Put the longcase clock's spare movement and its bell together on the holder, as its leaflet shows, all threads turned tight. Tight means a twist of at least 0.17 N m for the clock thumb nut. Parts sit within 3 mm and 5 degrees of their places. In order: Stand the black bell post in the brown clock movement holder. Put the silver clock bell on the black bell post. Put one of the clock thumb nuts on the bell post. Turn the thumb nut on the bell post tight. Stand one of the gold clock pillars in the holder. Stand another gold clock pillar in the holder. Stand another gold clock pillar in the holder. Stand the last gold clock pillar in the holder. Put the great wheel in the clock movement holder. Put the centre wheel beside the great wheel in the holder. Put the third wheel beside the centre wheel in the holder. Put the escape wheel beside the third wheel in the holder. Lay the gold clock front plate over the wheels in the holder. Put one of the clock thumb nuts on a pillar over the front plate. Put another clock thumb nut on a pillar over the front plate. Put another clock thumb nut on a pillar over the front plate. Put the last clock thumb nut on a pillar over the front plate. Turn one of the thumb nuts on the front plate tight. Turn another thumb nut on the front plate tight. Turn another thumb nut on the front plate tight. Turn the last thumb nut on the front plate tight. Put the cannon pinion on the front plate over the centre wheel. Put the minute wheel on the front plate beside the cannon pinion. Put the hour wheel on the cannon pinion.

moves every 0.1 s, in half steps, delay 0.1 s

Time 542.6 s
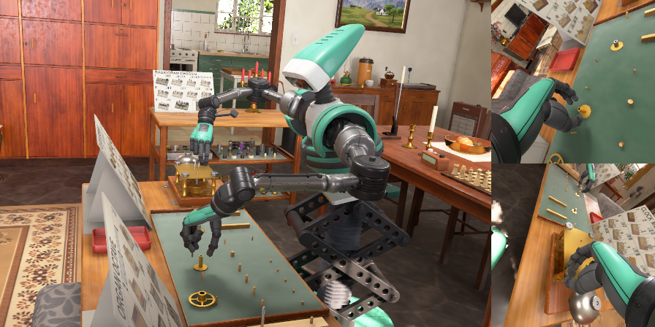C516 R473621674501600500489501401021t516528625i524565625m506564626r490540566l478539559e518564767 L484633520500600501589500454030t515476624i524431625m506431625r490460566l478461560e583583532

R500500500500500500500i500495500
Rt500503500i500499500m500497499
Rt501514497i499495498m500492497r500500498l501500499
Rt502526491i498489495m499487494r500500497l501500497
R501500502500508500500t503531487i497485494m499484492r500500497
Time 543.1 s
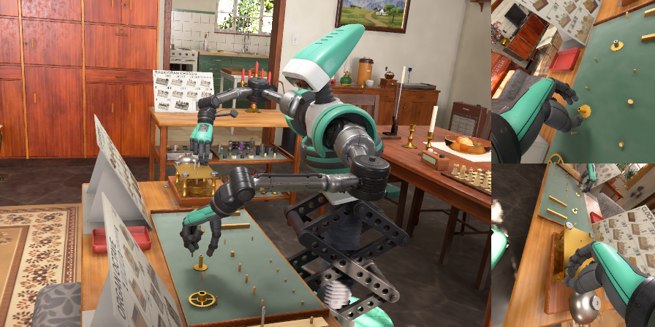C516 R473621674501600501489501401017t516529624i524562625m506562626r490540565l479539559e518564767 L484633520500600501589500454030t515476624i524431625m506431625r490460566l478461560e583583532

R503498501500524500500t502525491i498488496m499487494r500500497l500500498
R502498499500538500500r500500497l500500498
R502498499500542500500m500486494r500500497l501501498
R502498499500542500500t505524491r500500497l501501498
R502498499500542500500t507528489i497488495m499484492r500500497l500501498
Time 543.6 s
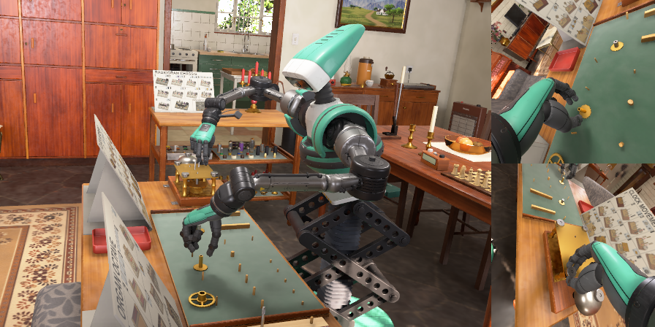C516 R474621674502600500464501407015t512531624i525560625m507562626r490540560l479540554e521563769 L484633520500600501589500454030t515476624i524431625m506431625r490460566l478461560e583583532

R502498499500542500500t509531487i497486495m498481491l500500498e504484501
R502498499500542500500t511534485i496485494m498479490r500501498l500500498
R502498499502542499500t513534484l500501498
R501498497502542499500t515534484
R499498498501542502500t517533485r499501499
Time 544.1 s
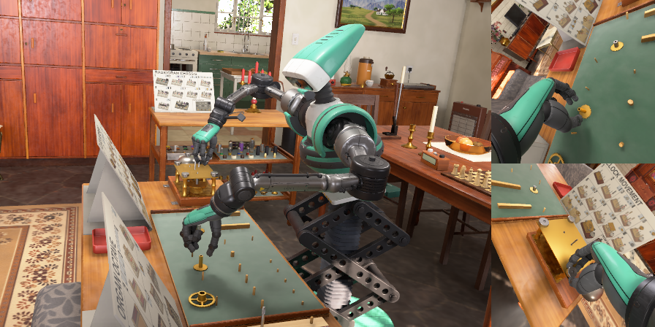C516 R474621674502600500430502428012t506532623i524558625m501561625r491541557l478541551e521559769 L484633520500600501589500454030t515476624i524431625m506431625r490460566l478461560e583583532

R499498498500544500500e488484483
R499498498502544499500t519533484i497486493r499501499
R499498498502544499500
R498500501500536500500
R497500505t497526487i498489496m505478490r500501500
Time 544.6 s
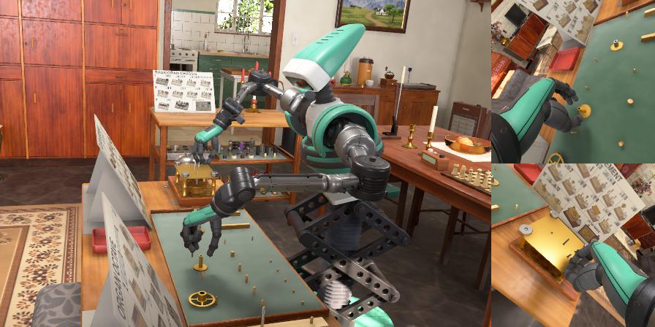C516 R474621672501600500411501455000t525549617i523554622m501561625r490542556l478542551e519556765 L484633520500600501589500454030t515476624i524431625m506431625r490460566l478461560e583583532

Rt495515493m504482491
R506500506502502499500i498487495
Rt494515493i497485494m505482491
Rt494516492i497483493m502480490
Rt496512494i498485494m503482491l500500501
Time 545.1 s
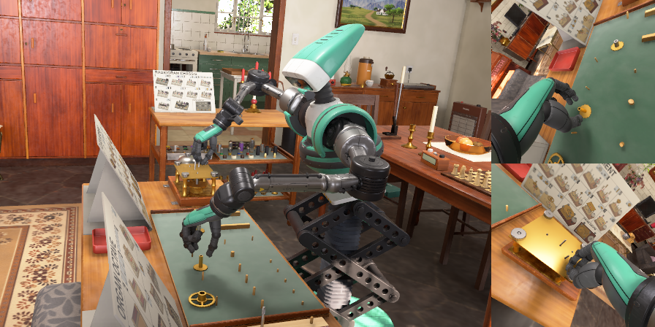C516 R473621672500600500409500459000t526551617i523557624m500557625r490543556l478542551e517556764 L484633520501600501589500454030t515476624i524431625m506431625r490460566l478461560e583583532

Rt493496502i499495498m504492495r500500503l501498502
Rt490479506i500507500m501507499r500497505l501498504
R510502505501498497500t489473507i501511501m500511500r500498505l501498507
R509502508501488497500t489471507i500510500m501512500
R505506509501470497500t487471506i499506500m500506500r500500502
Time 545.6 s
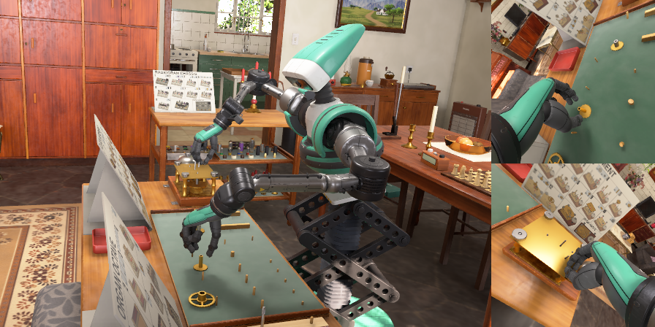C516 R474620672501600501410501457019t522534623i525567625m506568625r490541562l479539558e518556764 L484633520500600501589500454030t515476624i524431625m506431625r490460566l478461560e583583532

R501504508499448498500t488480502i499502500r500500502l500500502
R499500504499428498500t497497500m500499500r500500502e523512524 Le500502500
R498498501498418501500t502505499r500500502
R498498501498416501500r500500502
R498498501497418499500t502504500
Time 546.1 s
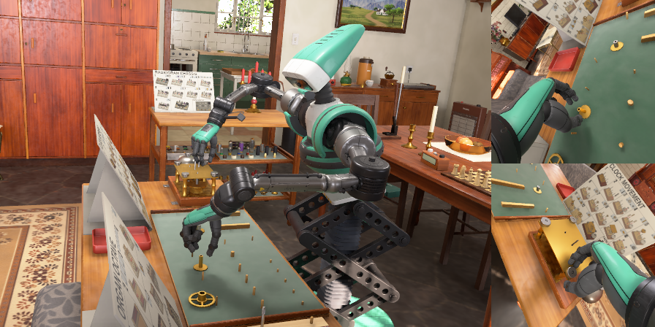C516 R474621674501600501451502413032t514522624i524569625m506569625r490540565l479539560e521560769 L484633520500600501589500454030t515476624i524431625m506431625r490460566l478461560e583583532

R499498503497428499500
R502500499497444499500
R503500497500468500500m501503501
R503500497m501505501
Rm501505502e499492498
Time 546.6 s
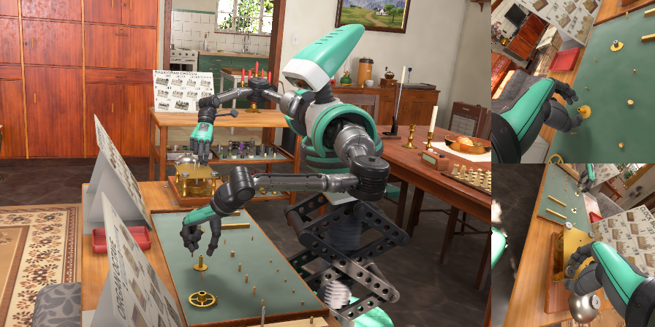C516 R473621674501600500489500401029t515524624i524569625m506566624r490540566l479539560e519564767 L484633520500600501589500454030t515476624i524431625m506431625r490460566l478461560e583583532

Rm500506502
hold
Rt500504500i500497500m500498501
Rt500506500i500495500m500495500
R498502501i500495500m500494500
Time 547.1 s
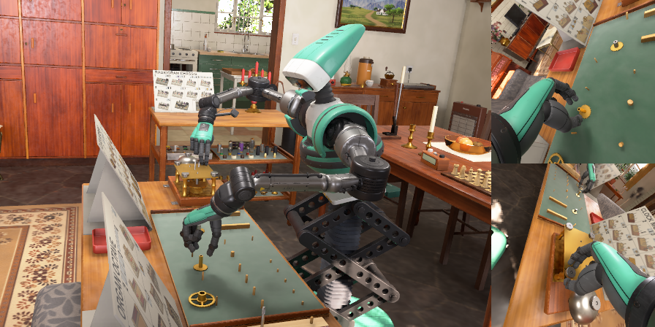C516 R474621674501600500490500401027t515526625i524568625m507567626r490540566l479539560e519563767 L484633520500600501589500454030t515476624i524431625m506431625r490460566l478461560e583583532

Rt500501500i500495500m499493499
Ri500495500m500494500
Ri500495500m500499499
Rt500504499i500499499m500497498
R501502502t501512497i499497498m499494497r500500499l500500499
Rt502523492i498491496m499489495r500500497l501500497
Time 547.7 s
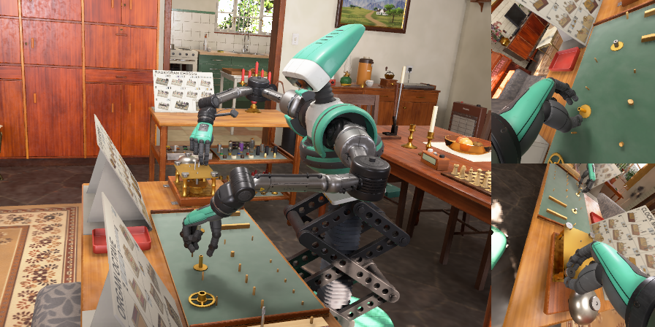C516 R473621674501600501489501401020t515527625i524562626m507562626r490540566l479539560e518563767 L484633520500600501589500454030t515476624i524431625m506431625r490460566l478461560e583583532

R502500499500504500500t502527490i498488496m499486494
R502500499500518500500i498487496r500500497l501501497
R502500499500532500500r500500497l501500497
R502500499500540500500i498488496l500500498
R502500499500542500500r500500497l500500498
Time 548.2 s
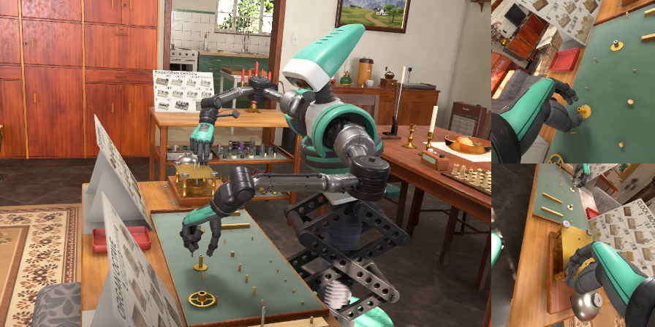C516 R474621674501600501474501403016t513530624i524561625m506561625r490540561l479539555e520562768 L484633520500600501589500454030t515476624i524431625m506431625r490460566l478461560e583583532

R502500499500542500500
R502500499500542500500t508525491r500501497l500501498e507484502
R502500499500542500500t510529489i498489496m499484493l500501498
R502500499500542500500t512532486i497488495m499482491
R502500499502542499500t514535484i497486494m499479489r500501499l500501499
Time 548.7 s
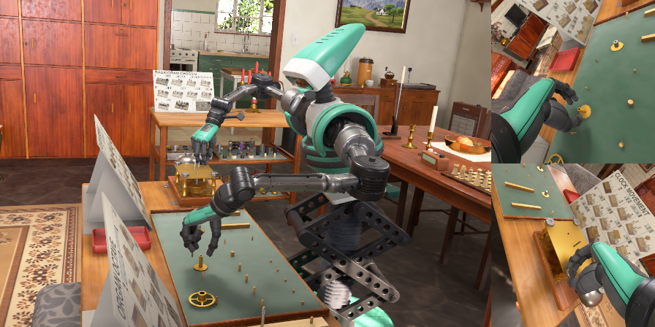C516 R474621674501600500441501420014t508531623i524558624m505563626r490541557l478540552e522559769 L484633520500600501589500454030t515476624i524431625m506431625r490460566l478461560e583583532

R499500498502542499500t516535484l500501499
R501498497500542500500m502481490r500501499e491482486
R501498497500544500500t518534485i496486494m505483492r499501499
R501498496500544500500
R502498493502540499500t520532485i495483492
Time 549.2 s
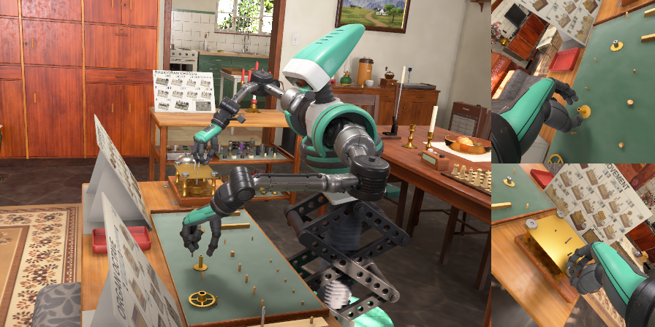C516 R474621674501600500418501443011t506534622i526559625m502560625r490542556l478542551e521556767 L484633521501600501589500454030t515476624i524431625m506431625r490460566l478461560e583584532

R504498492500524500500
Rt521533484i496481492m503486492r500501500
hold
Rt523533484
L501502497
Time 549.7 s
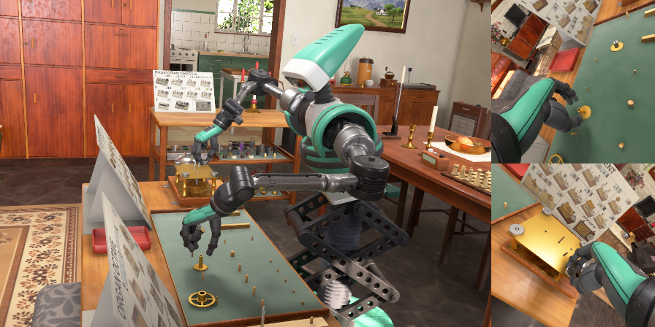C516 R473621674501600500409501459010t506534622i525560625m505559624r490543556l478542551e518555765 L484633521501600501589500454030t515476624i524431625m506431625r490460566l478461560e583583532

Rt523534483i495480491m500485492 L500512500t501495500i500502500m500502500r500500499
L501522502t500498500m500501500r499500500
L502524499t501495499i500503500m500502500r500500499l501500499
Ri493479490 L501520497t500501500i500500501m500500501r500500501l501500500
L501518497i500499500
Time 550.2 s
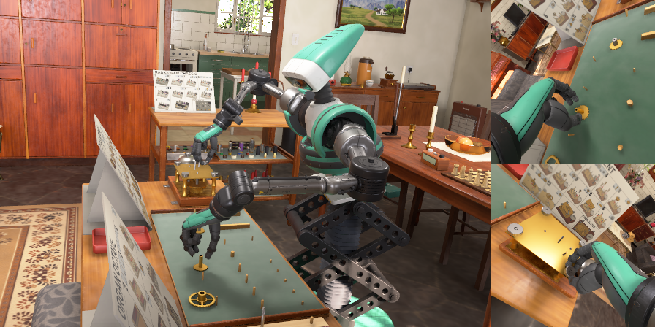C516 R473621675501600500408501460010t507533623i527559625m506558624r490543556l478542551e519555765 L484636521501600501589500454024t515472624i524433625m506432625r490460566l478461559e583585532

L501516497i500499500
hold
Lm500500499
hold
hold
hold
